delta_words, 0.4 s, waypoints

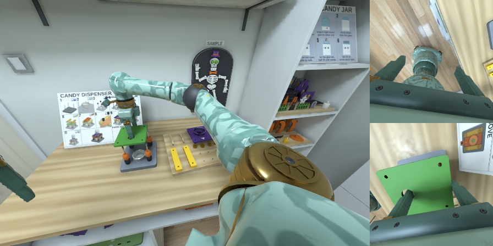R -241 331 470, 0 100 -1, -19 1 98, 84. L -279 193 53, 0 100 0, 51 0 86, 110. Base. Head -60 32. Camera 478, 0 53 85, 100 0 0

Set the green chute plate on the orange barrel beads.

R right 11 down 15 away 3 tipaway 0 close 8 L right 1 tipaway 0 B500500500
